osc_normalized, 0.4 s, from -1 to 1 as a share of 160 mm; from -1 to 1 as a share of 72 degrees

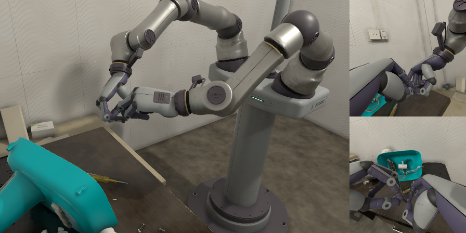R 741 67 860, -7 65 -76, 99 -3 -12, 0, tips 18 42 113, 23 56 114, 5 32 79, -11 28 71. L 735 85 901, 17 -66 -73, -78 36 -51, 0, tips 18 -43 137, 23 -59 137, 5 -61 137, -11 -29 80. Camera 1171 747 1340, -58 -65 -49, -76 65 5

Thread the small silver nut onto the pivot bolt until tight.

[0.000, 0.000, 0.000, 0.000, 0.000, 0.000, 1.00, 0.000, 0.000, 0.000, 0.000, 0.000, 0.000, 0.000, 0.000, 0.000, 0.000, 0.000, 0.000, -0.008, 0.008, -0.005, 0.048, -0.193, -0.216, 1.00, -0.008, 0.004, 0.001, 0.000, 0.000, 0.000, 0.000, 0.009, -0.002, 0.000, 0.005, -0.029]
